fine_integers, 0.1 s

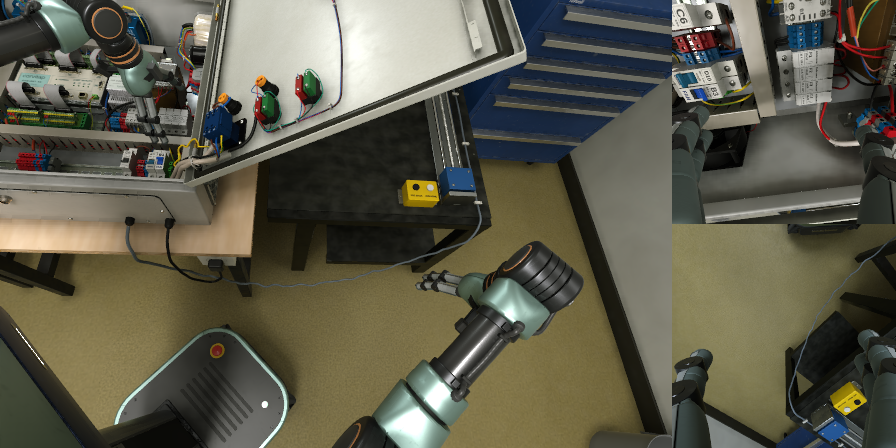R 544 -237 914, 0 0 -100, 0 100 0, 126, tips 0 -75 146, 12 74 147, -12 74 147. L 441 494 876, 17 -12 -98, 82 57 7, 126, tips 0 75 145, 12 -74 147, -12 -74 147. Camera 241 -80 1535, 38 17 -91, 68 -72 15
54416,-23701,91409,8,-31397,39,12610,0,-7488,14559,1152,7362,14675,-1151,7362,14675,44058,49442,87583,13596,25987,-463,12610,0,7514,14544,1151,-7408,14653,-1152,-7408,14653

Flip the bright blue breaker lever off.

54428,-23688,91381,9,-31407,21,12610,0,-7487,14560,1152,7360,14675,-1152,7360,14675,44068,49326,84938,13593,25983,-457,12610,0,7514,14544,1151,-7408,14653,-1151,-7408,14653
